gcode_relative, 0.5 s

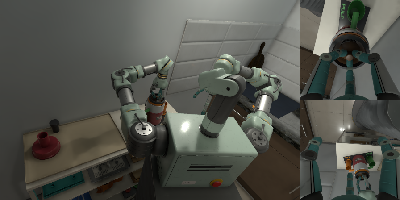R 339 -162 1147, 0 0 -100, 0 100 0, 142, tips 0 -82 147, 71 41 147, -71 41 147. L 537 61 1026, 0 0 -100, 10 100 0, 15, tips 0 14 147, 14 -8 146, -13 -8 146. Base. Camera -342 305 1672, 78 -18 -60, -10 -98 17

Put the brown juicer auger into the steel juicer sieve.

T2 G91 G1 X-0.1 Y0.9 Z-0.7 A0.0 B0.0 C0.0 S30.2
T2 M100 (thumb) 0.0 7.5 0.4
T2 M100 (index) 8.0 -4.1 0.6
T2 M100 (middle) -7.7 -4.3 0.6
